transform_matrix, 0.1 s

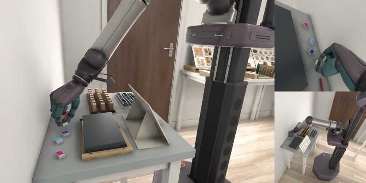R 690 -68 29, 12 -23 -97, 89 46 0, 7, tips 15 32 124, 15 64 125, 6 44 72, -10 40 64, -21 39 58. Base. Camera 774 505 300, -52 -81 -28, -85 53 5
matrix: -0.441 0.890 0.118 0.690 0.858 0.457 -0.233 -0.068 -0.262 -0.001 -0.965 0.029; gripper: 0.007; thumb: 0.015 0.032 0.124; index: 0.015 0.064 0.125; middle: 0.006 0.044 0.072; ring: -0.010 0.040 0.064; little: -0.021 0.039 0.058
base: 0.000 0.000 0.000

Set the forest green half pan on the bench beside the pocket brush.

matrix: -0.163 0.986 0.042 0.664 0.951 0.168 -0.258 -0.098 -0.262 -0.002 -0.965 0.039; gripper: 0.004; thumb: 0.015 0.033 0.123; index: 0.016 0.062 0.125; middle: 0.006 0.043 0.072
